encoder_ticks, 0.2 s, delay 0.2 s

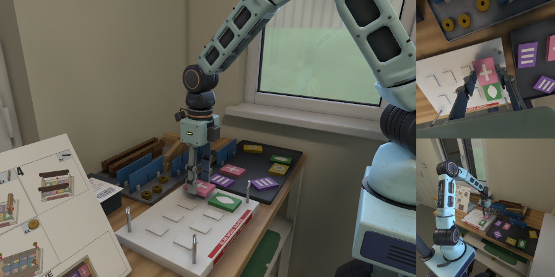R joints -28 32 -25 110 19 43 -7, 488 61 851, 0 0 -100, -2 -100 0, 53. Torso joints 301. Base. Camera 128 668 1237, 45 -82 -35, -87 -49 2
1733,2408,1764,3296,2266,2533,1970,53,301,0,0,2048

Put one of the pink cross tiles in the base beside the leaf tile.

1720,2413,1745,3298,2282,2533,1955,47,301,0,0,2048
